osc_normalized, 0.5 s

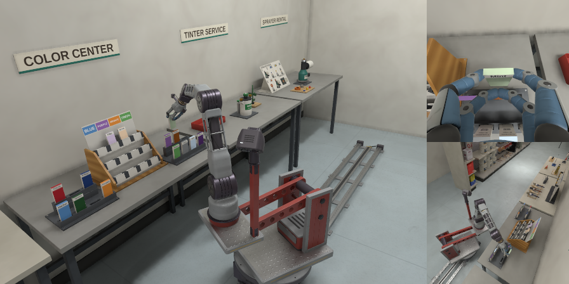R 345 -645 236, 29 -58 -76, -90 -44 0, 43, tips 18 -28 146, 18 31 146, -18 5 140, -18 -5 140. Base. Camera 873 1214 903, -36 -84 -41, -91 42 -6

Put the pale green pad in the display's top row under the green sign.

[0.669, 0.145, 0.206, 0.150, 0.075, -0.005, 0.55, 0.000, 0.000, 0.000, 0.000, 0.000, 0.000, 0.000, 0.000, 0.000, 0.000, 0.000, 0.000, 0.000, 0.000, 0.000]
